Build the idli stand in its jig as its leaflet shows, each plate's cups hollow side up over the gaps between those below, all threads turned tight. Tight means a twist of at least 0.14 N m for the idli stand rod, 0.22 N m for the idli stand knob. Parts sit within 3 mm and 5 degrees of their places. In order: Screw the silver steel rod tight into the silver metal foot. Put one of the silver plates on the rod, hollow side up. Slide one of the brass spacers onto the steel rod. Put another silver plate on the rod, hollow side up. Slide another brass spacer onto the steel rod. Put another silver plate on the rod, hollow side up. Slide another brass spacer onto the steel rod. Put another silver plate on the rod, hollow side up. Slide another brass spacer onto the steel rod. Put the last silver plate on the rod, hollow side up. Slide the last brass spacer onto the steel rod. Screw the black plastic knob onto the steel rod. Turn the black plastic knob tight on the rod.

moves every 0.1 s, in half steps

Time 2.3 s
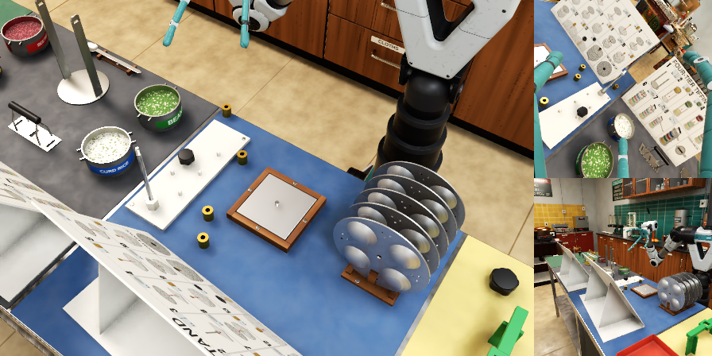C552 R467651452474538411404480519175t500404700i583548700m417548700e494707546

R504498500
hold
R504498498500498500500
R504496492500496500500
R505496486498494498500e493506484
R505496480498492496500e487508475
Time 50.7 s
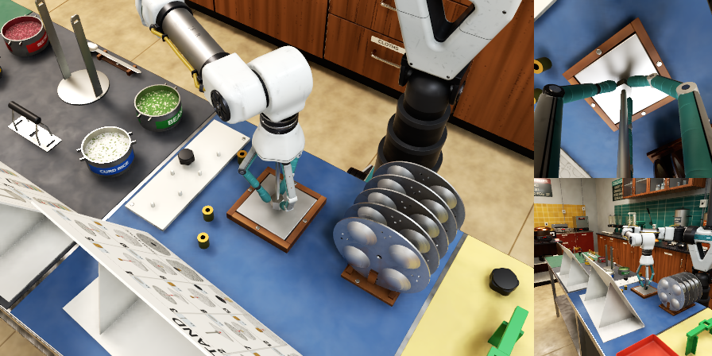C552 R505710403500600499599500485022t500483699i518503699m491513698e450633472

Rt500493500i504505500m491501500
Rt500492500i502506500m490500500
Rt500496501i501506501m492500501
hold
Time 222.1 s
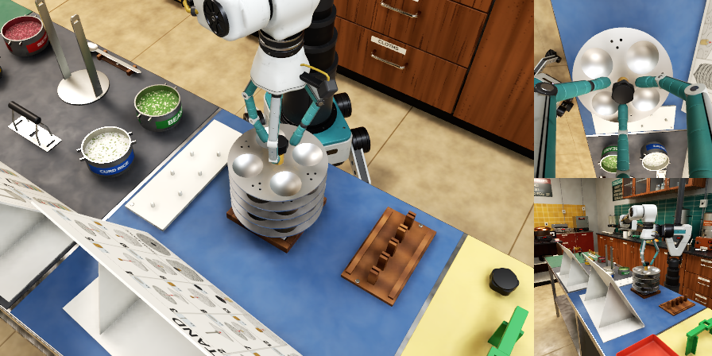C552 R505672403500600500407500464040t500473699i523513699m477513699e446617468

R502498504500406500500
R502498504500448500500
hold
Rt500503500i498499500m502499500
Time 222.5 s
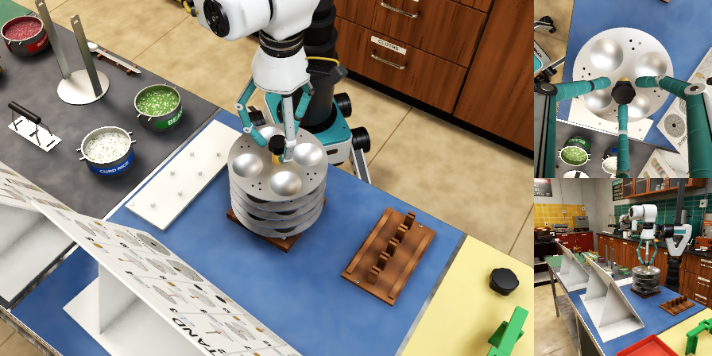C552 R505673403500600500429500430040t500473699i523513699m477513699e446618468

Rt500508500i493496500m507496500
Rt500503500i499499500m501499500
Rt500505499i494497499m507496498
Rt500509497i487493496m514492495
Rt500514495i481489493m519489493
R502496502500506500500
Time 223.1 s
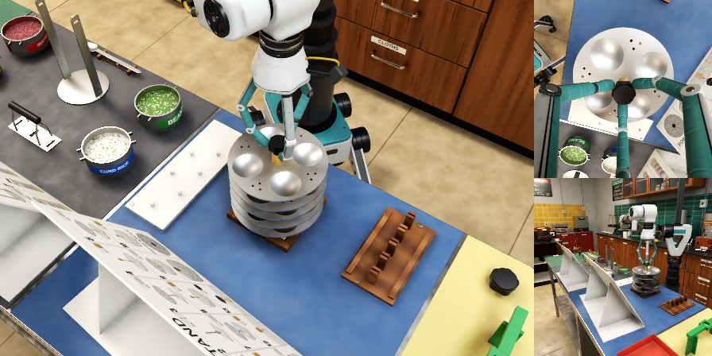C552 R505673403500600500429500430029t500480698i519510699m482510699e446618467

R502496502500542500500
R500496502500584500500
R500496502500616500500i482491494e500494500
R500496502498630500500i482492494
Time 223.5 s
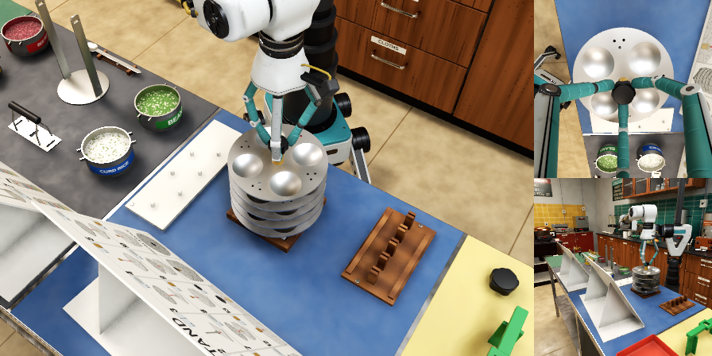C552 R505673403500600500405500468029t500480698i519509699m482511699e446618468

R502496504498634500500
R502496504498636500500
R502496504500636500500
R500496502500638500500i481493494m517488494
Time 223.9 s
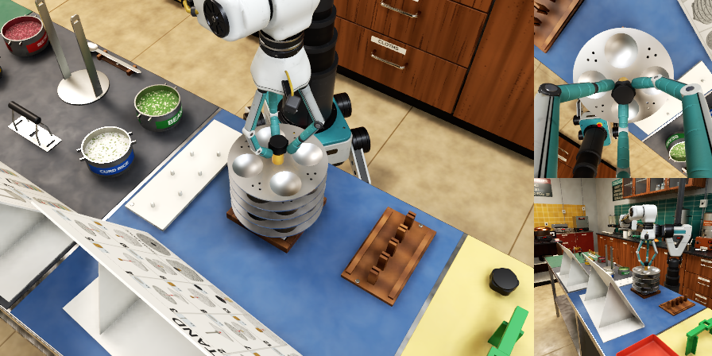C552 R505673403500600500410500543029t500480698i519509699m483511699e446617468

R500496504500638500500
R500496504500636500500
R502496504500636500500e500494502
R502496504500636500500
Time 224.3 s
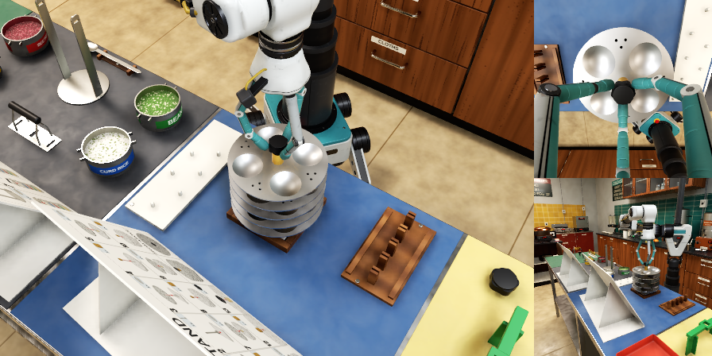C552 R505673403500600500466500594029t500480698i519510699m482510699e446617468

R502496504500636500500
R502496504500636500500
R502496504500636500500
R502496504500638500500
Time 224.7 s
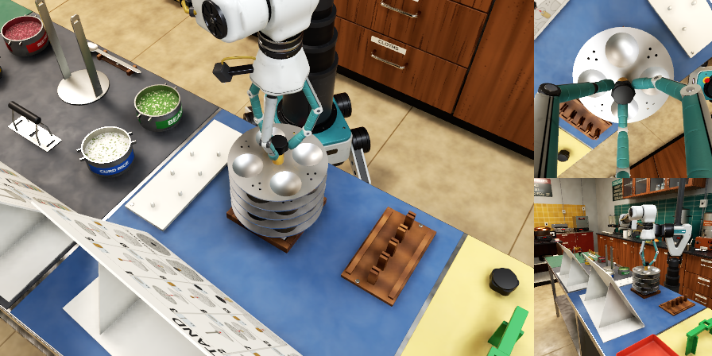C552 R505673403500600500532500595029t500480698i519510699m482510699e446616468

R502496504500638502500e502494502
R502496504500636502500
R502496504500636500500
R502496504498636500500
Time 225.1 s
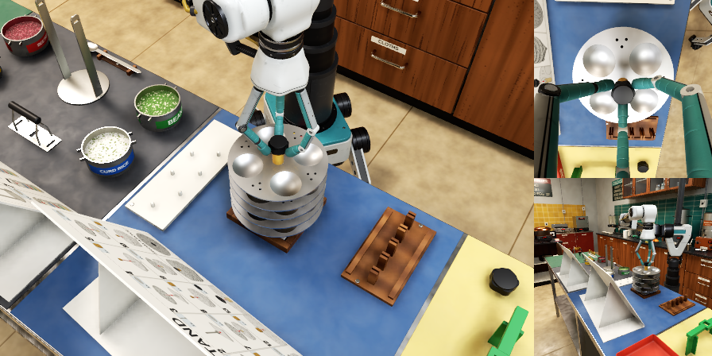C552 R505673403500600500593500536028t500480698i518510699m482510699e446615468

R502496504498636500500
R502496504500630500500
R502496504500594500500
hold
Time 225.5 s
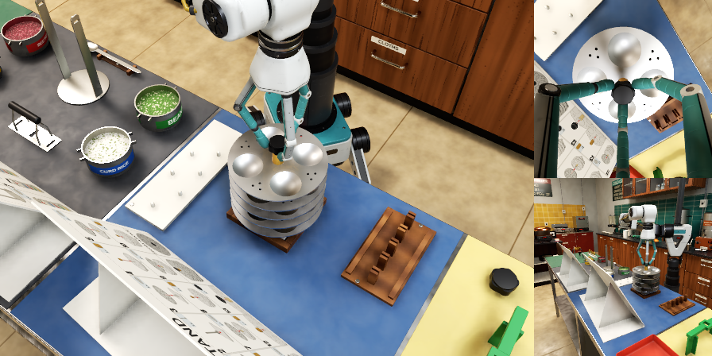C552 R505673403500600500596500472029t500480698i518510699m482510699e446614469

R502496504500522500500
hold
R502496502500502500500
hold
Rt500506498i490496497m509494497
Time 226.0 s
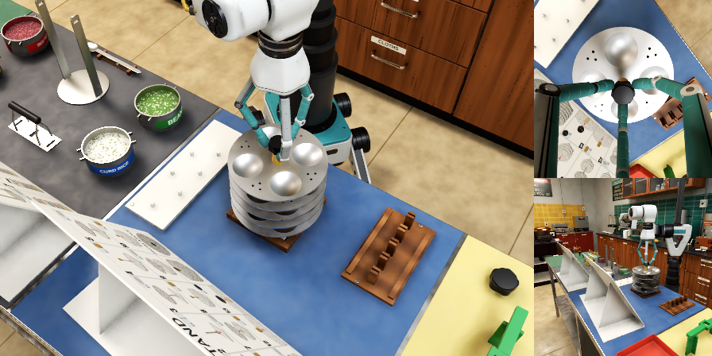C552 R505673403500600500595500467029t500479698i519510699m482510699e446614469

Rt500501500i499500500m500500501
Rt500499500i501500500m499500500
R502496504t500499500i501501500m499501500
Rt500498500i501501500m498501500
Ri501501500m498501500
hold
Rt500499500i501501500m498501500
R502498502500476500500t500498500i501501500
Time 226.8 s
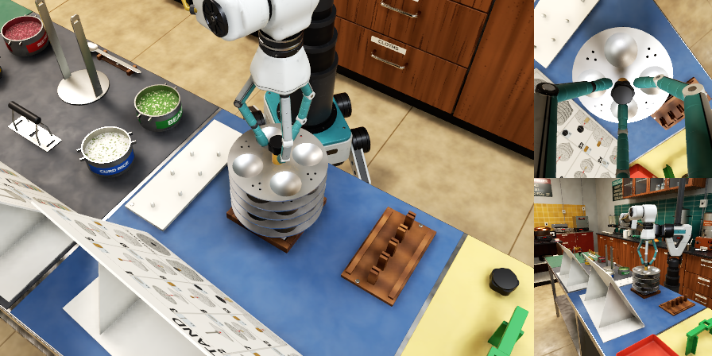C552 R505673403500600500595500467036t500476699i521512699m478512700e446614469

R502496502500432500500t500498501i501501500m499501500e500502500
R502496502500392500500i501501500
R502496504500370500500
R502496504500362500500
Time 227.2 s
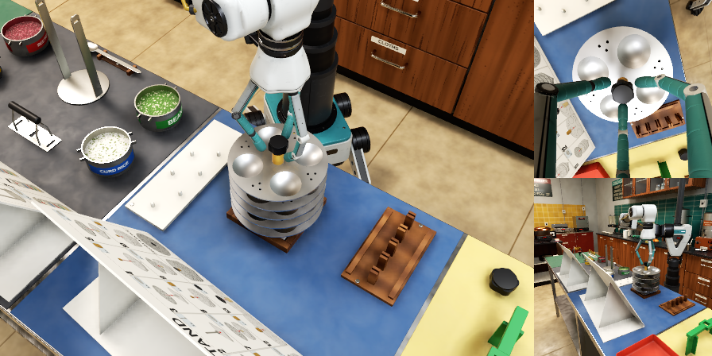C552 R505673403500600500599500515040t500474700i523513699m477513700e446615468

R500498504500358502500
R500498502500356502500e500504500
R502496502500356500500
R502496502500356500500
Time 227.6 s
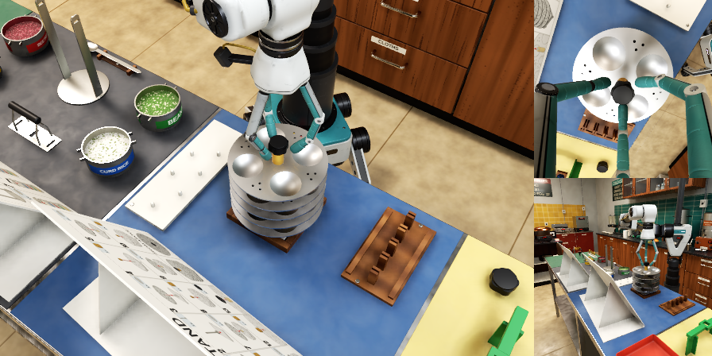C552 R505673403500600500557500582040t500474700i523513699m477513700e446615468

R502496504500356500500
R502498504500356500500
R502496504500356500500
R502496502500356500500
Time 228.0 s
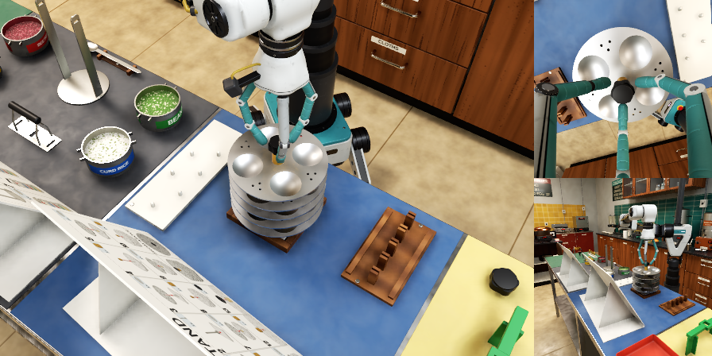C552 R505672403500600500479500598040t500474700i523513699m477513700e446616468

R502496502500356500500e500504500
R502498502500358500500
R502496504500358500500
R502496504500356500500
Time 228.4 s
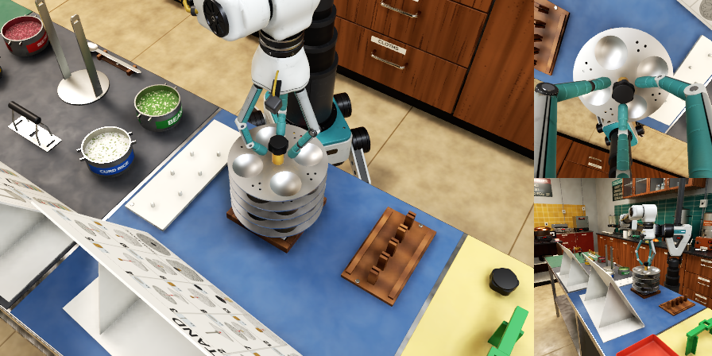C552 R505672403500600500415500552040t500474700i523513699m477513700e446617468

R502496504500356500500
R502496502500356500500
R500496502500356500500e500504498
R500496502500356500500
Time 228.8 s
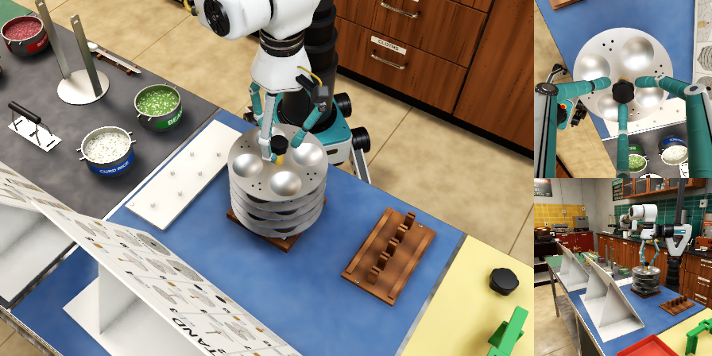C552 R505672403499600500404500474040t500474700i523513699m477513700e446618467

R502496504500356500500
R502496504500356500500
R502496504500356500500
R502496502500358500500e498502502
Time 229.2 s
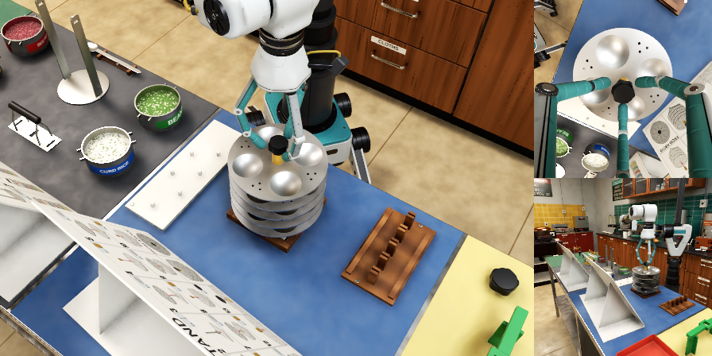C552 R505672403500600500453500412040t500474700i523513699m477513700e446618467

R500498502500358500500
R502496504500382500500
R502498504500424500500
hold
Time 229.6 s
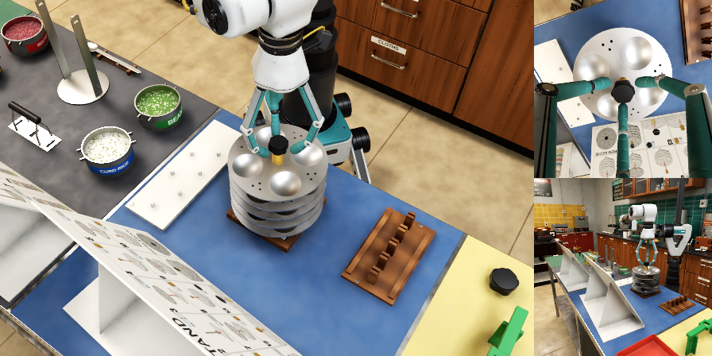C552 R505672403500600500515500401040t500474700i523513699m477513700e446618468

hold
Rt500506500i496498500m505497500
Rt500511500i491495500m510494500
Rt500504499i495497499m505497499
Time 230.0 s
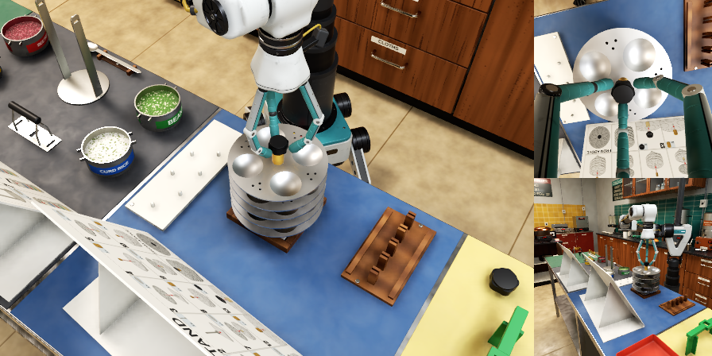C552 R505672403500600500525500403031t500479700i519511700m480511700e446618468

Rt500509496i488493496m514492495
Rt500517493i479488491m523487490
Rt500515495i482490493m519489492
R502496502500522500500t500514496
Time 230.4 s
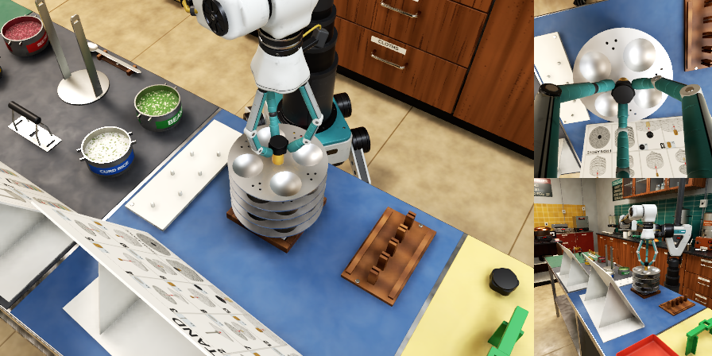C552 R505672403500600500525500403028t500480698i518510699m481510699e446619468

R502496502500562500500t500513496m519489493
R502498502500600500500i482492494
R502498502500620500500
R502498502500630500500
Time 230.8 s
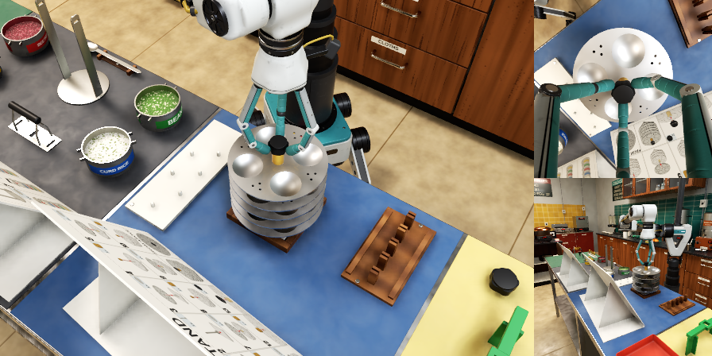C552 R505672403500600500480500402028t500480698i519509699m482511699e446619467

R502500502500632500500e500498500
R502500504500634500500i481494494m518488493
R500500504500634500500
R500500502500634500500t500514496i479493493m519487492
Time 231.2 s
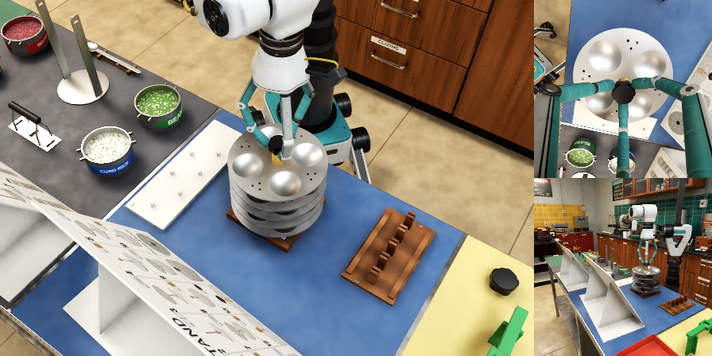C552 R505672403500600500419500442028t500480698i518510699m482511699e446618468

R500502502500632500500t500513497i480493494m518487493
R502502504500632500500t500515495i478492492m520486491
R502502504500634500500t500518494i475490490m522484490e500494498
R502504504500634500500t500520493i472488489m525483489
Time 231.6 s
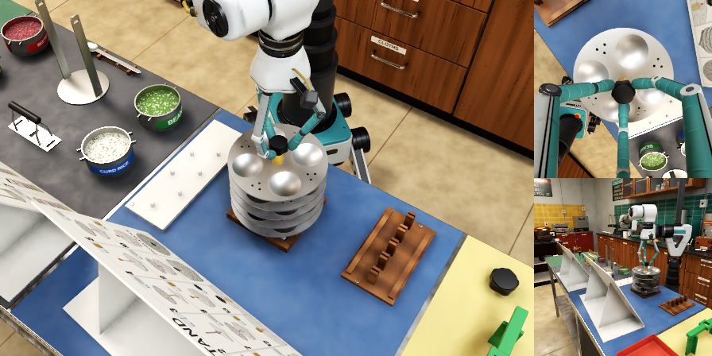C552 R505673403500600500401500513028t500480698i518510699m483511699e446618468

R500504502500634500500m524482489
R500504504500634500500t500519494
R500504502500634500500i471489489
R500504504500612502500
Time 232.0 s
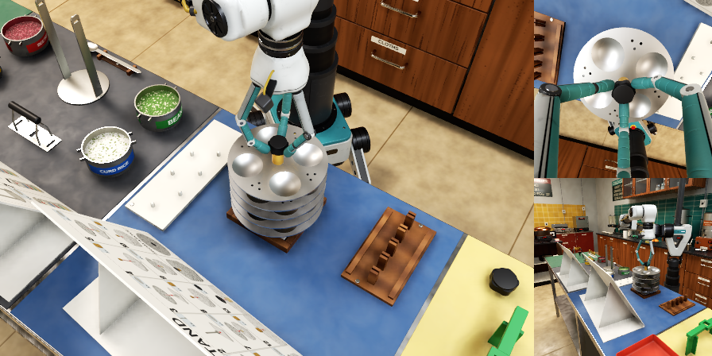C552 R505673403500600500437501578027t500481698i519509698m484511698e446617468

R500504504500572502500i471490489m522481490
hold
hold
Ri470491489m522480490
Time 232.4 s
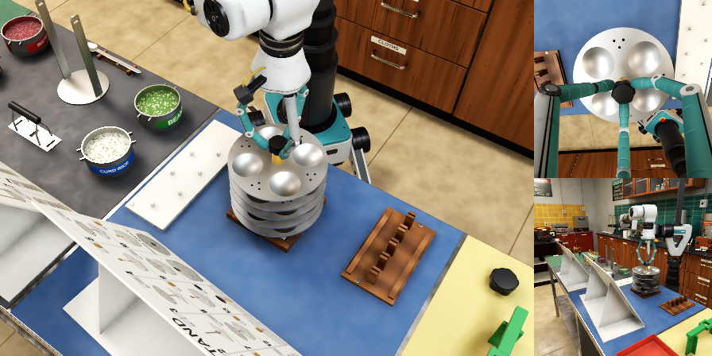C552 R505673403500600499464500593027t500480698i519509698m484511698e446617468

hold
R500504504500506500500t500523492i466489486m526476487
R500504504500542500500t500529488i458484480m534472481
R500504504500582500500t500530488i457484480m535471480
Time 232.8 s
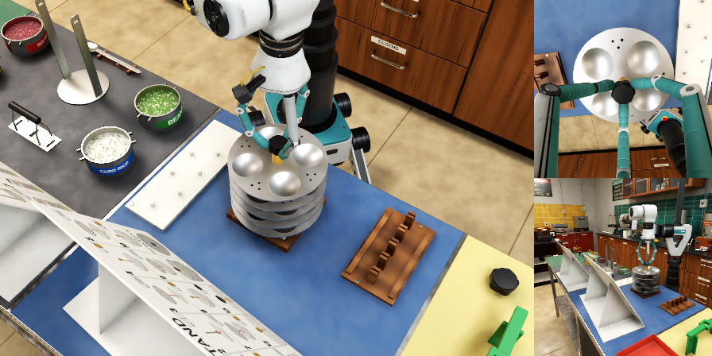C552 R505673403500600499466501594027t500481698i518509698m483511698e446617468

R502504504500614500500t500531488
R502504504500628500500i457484480
R502504504500632500500
R502504504500632500500
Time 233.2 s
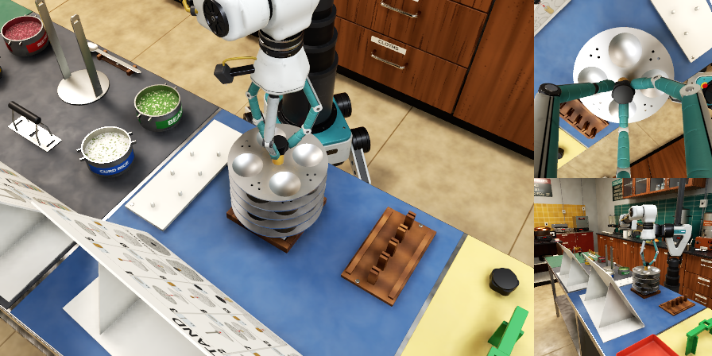C552 R505673403500600499526501596026t500481698i518509698m484511698e446617468

R502502504500620500500
R502502504500604500500i456485480m534469480e502490504
R502502504500584500500
R502502504500568500500
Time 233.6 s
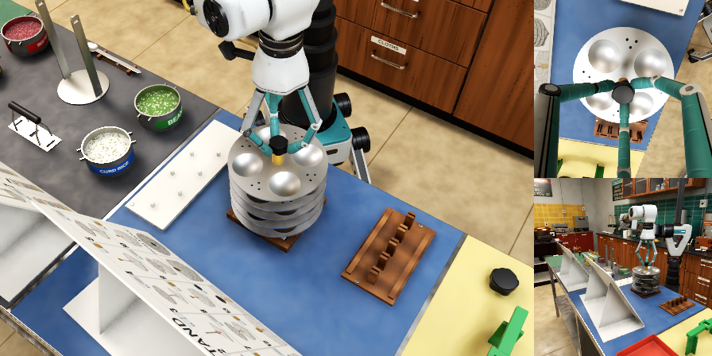C552 R505673403500600499583501557026t500481698i518508698m484512698e446615468

R502502504500544500500i456487480m533468480
R502502504500524500500
Rt500530488i455488479m533466479
hold
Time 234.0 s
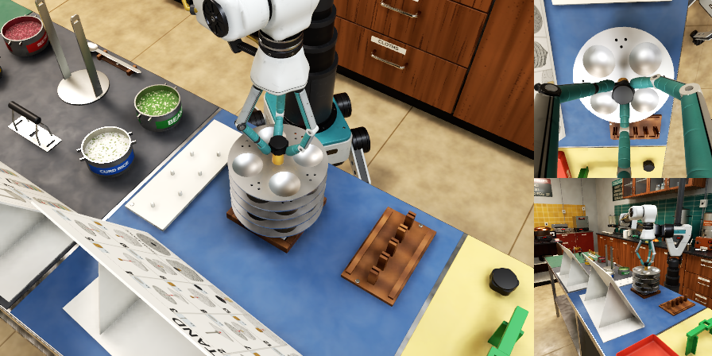C552 R505673403500600499592500540026t500481698i518507698m484512698e446615469

Ri455489480m532465480
hold
Rt500516495i477493492m518484492
Rt500501500i500499500m501500500
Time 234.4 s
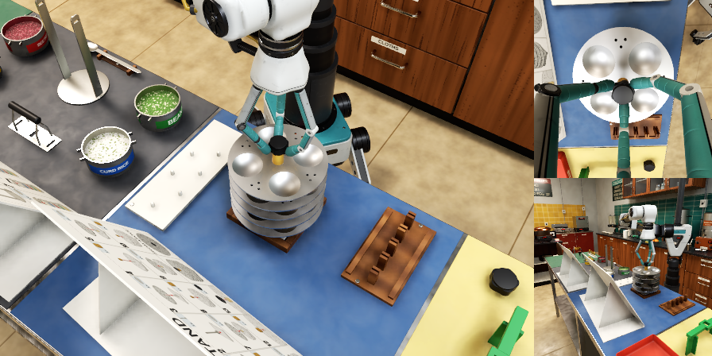C552 R505673403500600499592500540027t500480698i518507698m484512698e446615469

Rt500499500i501500500m500501500
Rt500499500i500502500m498500500
Rt500499500i500502500m498500500
Rt500498500i501502500m498500500
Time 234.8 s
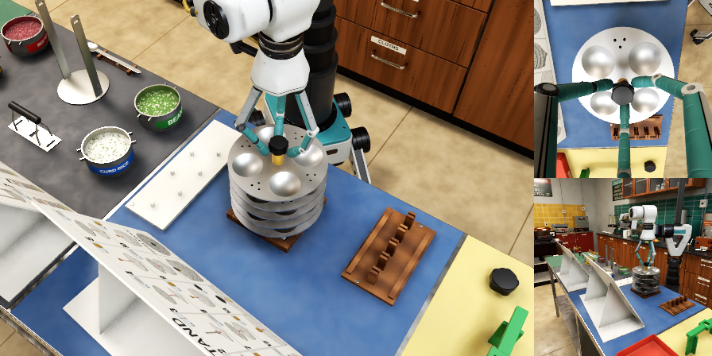C552 R505674403500600500592500539032t500478698i520508698m482513699e446615469

Rt500494500i504504500m495502500
Rt500494501i504504501m494501501
Ri503504501
hold
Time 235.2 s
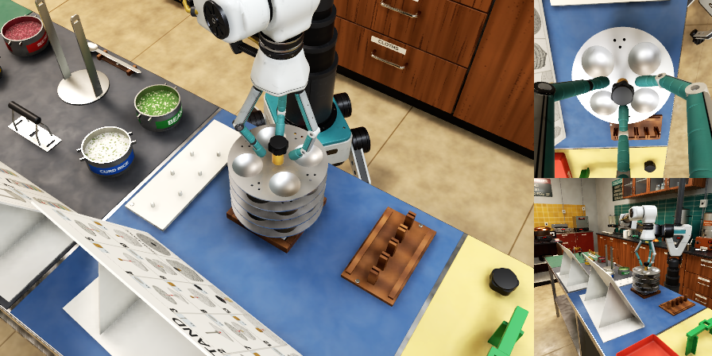C552 R505674403500600500592500539044t500471699i524513699m476514699e446615469

R502486502t500494500i506504500m494503500
R502468502t500489500i510506500m490506500
R503446514496500500500t500485500i514508500m486508500
R506432532488500501500t500484500i514509500m486508500
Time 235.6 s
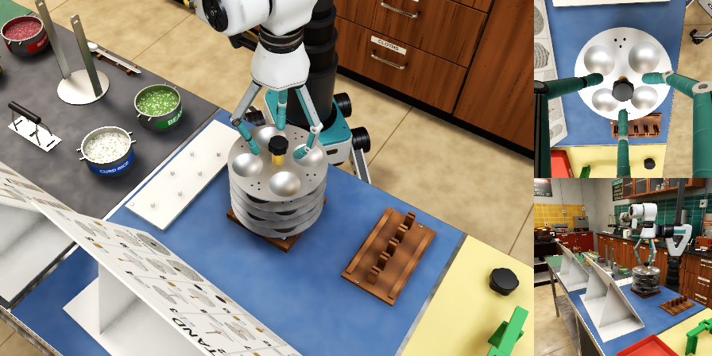C552 R505670403500600499592500539068t500459699i535520699m465520700e446613469

R509432557478500505500
R512444579468500506500
R516460593462500506500m498501500
R517470597460500506500
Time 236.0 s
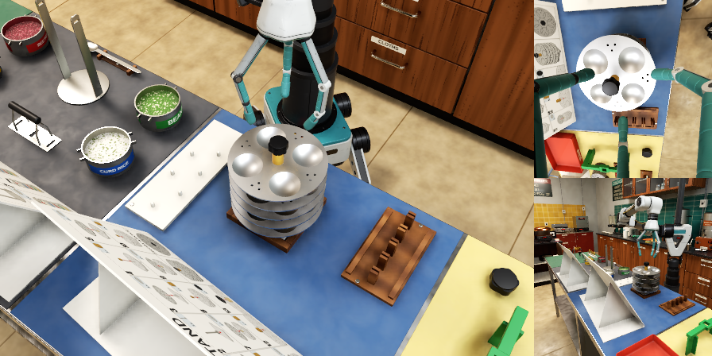C552 R507660413497599483592509539089t500449699i544526699m456526700e438609475

R517476599460500506500
R517478597460500506500
R518480589464500506500e469482531
R515482573470500505500
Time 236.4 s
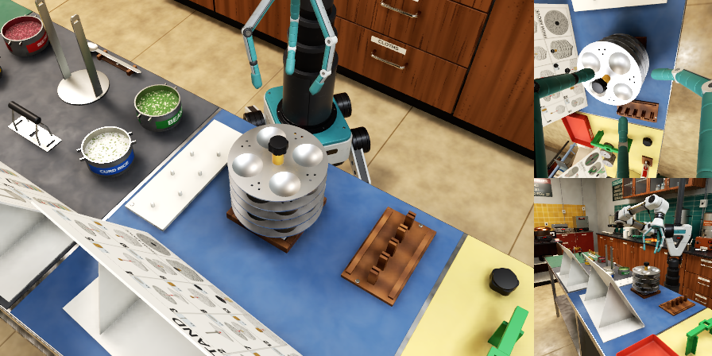C552 R509656427494592460591521535089t500449699i544526699m456526700e431607481

R509486553480500503500
hold
hold
hold
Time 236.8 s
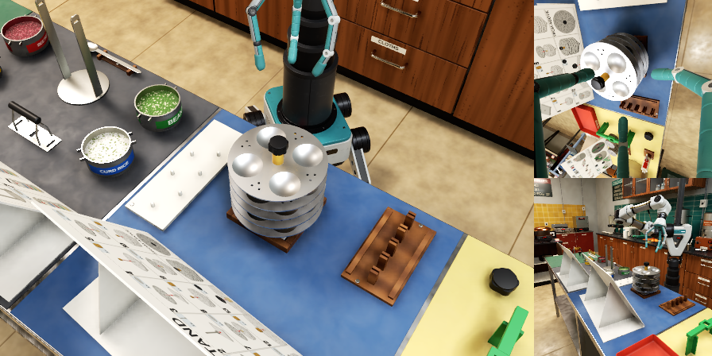C552 R510655432492588452591526533089t500449699i544526699m456526700e430604483

hold
hold
hold
hold
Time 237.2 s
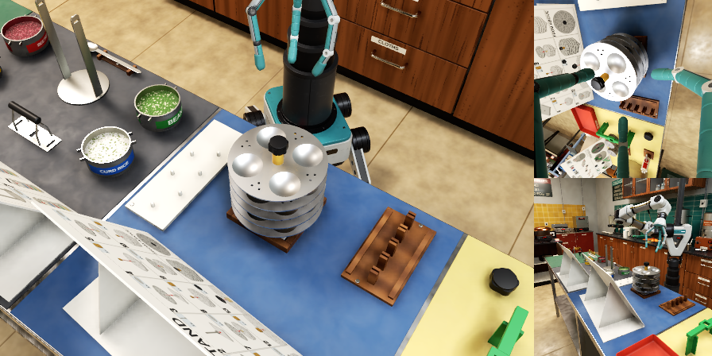C552 R510655432492588453591526533089t500449699i544526699m456526700e430604483

hold
hold
hold
hold
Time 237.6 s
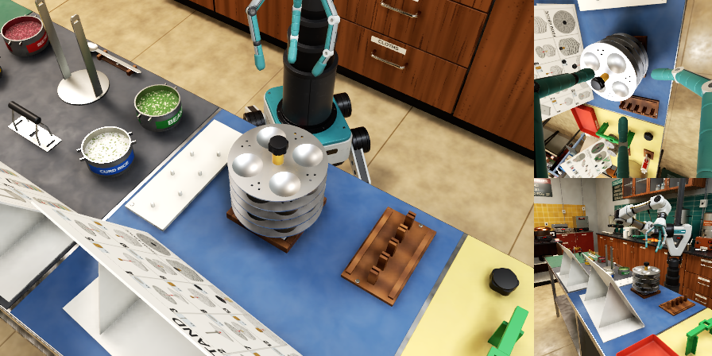C552 R510655432492588453591526533089t500449699i544526699m456526700e430604483

done
